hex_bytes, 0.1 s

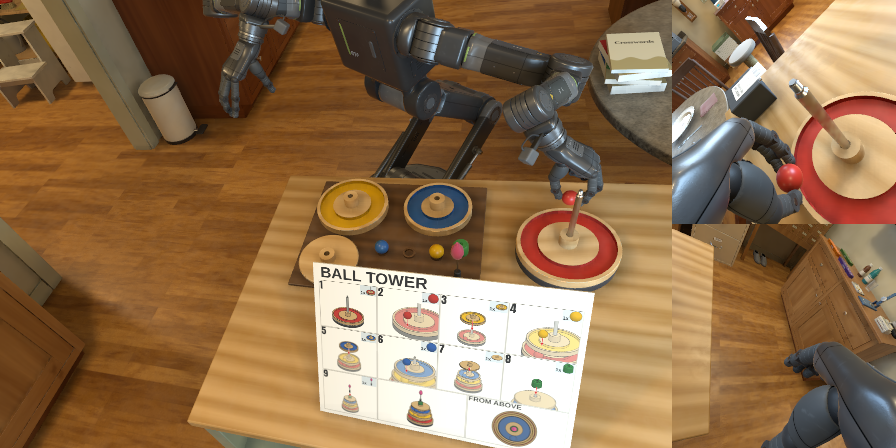R -326 623 1020, 0 100 0, -75 0 -66, 96, tips 15 -12 123, 21 106 124, 4 106 125, -13 107 122, -28 104 102. L 347 784 719, 1 100 0, -92 0 40, 25, tips 15 -25 124, 24 -66 126, 7 -65 125, -10 -43 56, -22 -42 51. Base. Camera 885, -14 73 67, 98 19 0

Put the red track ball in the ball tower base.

800800800800800800000800800800800800800800800800800800800800800800801800870800800800E5D800800800800800800800800800800800800800800800800800800
